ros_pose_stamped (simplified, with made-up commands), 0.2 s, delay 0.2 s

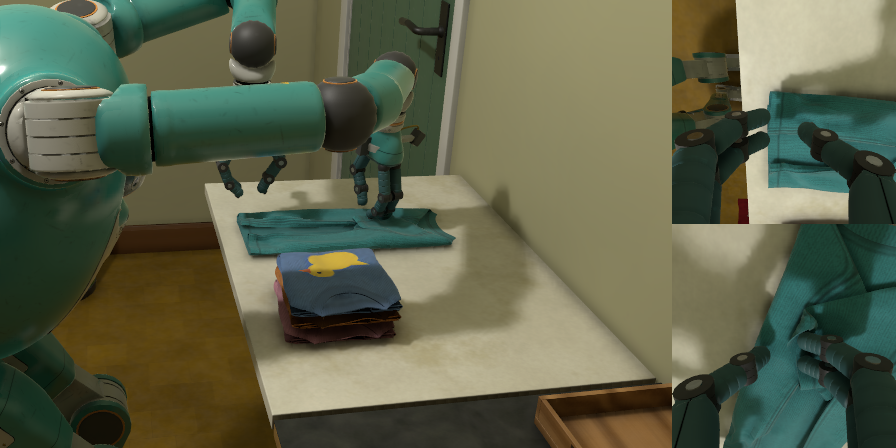R 555 73 816, -5 13 -99, 35 -92 -14, 23, tips 0 -21 145, 12 20 147, -12 20 147. L 353 92 849, 0 1 -100, 100 0 0, 24, tips 0 21 145, 12 -20 147, -12 -20 146. Base. Camera 135 -1285 1418, 24 88 -41, 97 -23 6
right_pose: {position: {x: 0.5552, y: 0.0733, z: 0.8159}, orientation: {x: -0.981, y: -0.182, z: 0.013, w: 0.071}}
right_gripper: {position: 0.0235}
right_thumb: {thumb_x: 0.0000, thumb_y: -0.0208, thumb_z: 0.1454}
right_index: {index_x: 0.0115, index_y: 0.0199, index_z: 0.1465}
right_middle: {middle_x: -0.0115, middle_y: 0.0196, middle_z: 0.1465}
left_pose: {position: {x: 0.3527, y: 0.0921, z: 0.8489}, orientation: {x: -0.706, y: -0.708, z: -0.004, w: 0.002}}
left_gripper: {position: 0.0237}
left_thumb: {thumb_x: 0.0000, thumb_y: 0.0208, thumb_z: 0.1454}
left_index: {index_x: 0.0115, index_y: -0.0199, index_z: 0.1466}
left_middle: {middle_x: -0.0115, middle_y: -0.0201, middle_z: 0.1465}
base: {forward: 0.0000, left: 0.0000, turn_left: 0.000}

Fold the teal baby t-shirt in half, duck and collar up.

right_pose: {position: {x: 0.5533, y: 0.0805, z: 0.8127}, orientation: {x: -0.981, y: -0.182, z: 0.013, w: 0.071}}
right_thumb: {thumb_x: 0.0000, thumb_y: -0.0209, thumb_z: 0.1454}
right_index: {index_x: 0.0115, index_y: 0.0200, index_z: 0.1465}
right_middle: {middle_x: -0.0115, middle_y: 0.0189, middle_z: 0.1464}
left_pose: {position: {x: 0.3528, y: 0.0921, z: 0.8474}, orientation: {x: -0.703, y: -0.711, z: -0.004, w: 0.002}}
left_thumb: {thumb_x: 0.0000, thumb_y: 0.0200, thumb_z: 0.1453}
left_index: {index_x: 0.0115, index_y: -0.0200, index_z: 0.1465}
left_middle: {middle_x: -0.0115, middle_y: -0.0194, middle_z: 0.1464}
base: {forward: -0.0001, left: 0.0001, turn_left: 0.000}
